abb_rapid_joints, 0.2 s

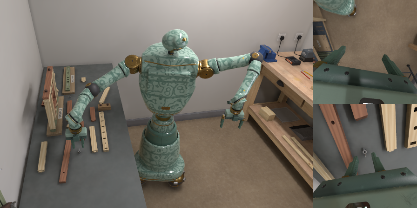R joints 60 53 -41 62 101 -116 25, 528 -516 899, 0 0 -100, -21 98 0, 39. L joints -3 116 -22 130 106 -57 51, 310 422 928, 0 0 -100, 1 100 0, 110. Torso joints 325. Base. Camera 1583 -132 2021, -80 4 -60, -1 100 7
T_ROB_R: MoveAbsJ [60.3,53.1,-41.2,61.6,101.5,-115.9,24.8], vmax, fine, tool0;
T_ROB_R: g_MoveTo 39.3;
T_ROB_L: MoveAbsJ [-2.8,116.2,-21.9,129.5,106.3,-57.0,51.3], vmax, fine, tool0;
T_ROB_L: g_MoveTo 110.0;
Set_torso [325.2];
Set_base [0.0,0.0,0.0];

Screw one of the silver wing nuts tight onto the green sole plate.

T_ROB_R: MoveAbsJ [59.3,52.4,-41.1,60.4,99.8,-113.7,23.0], vmax, fine, tool0;
Set_base [0.0,0.1,0.0];
